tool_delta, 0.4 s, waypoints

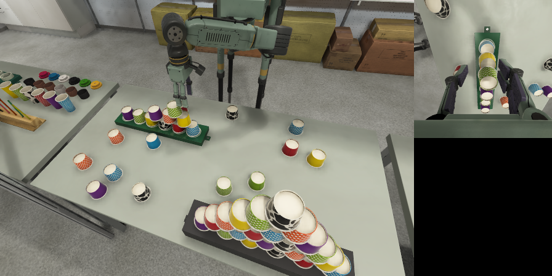R -114 491 592, -1 100 -1, -33 -1 -94, 62. Base. Camera 1517, -5 78 62, 100 7 0

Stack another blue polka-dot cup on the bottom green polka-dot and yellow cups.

R646453531501500500500 B500500500
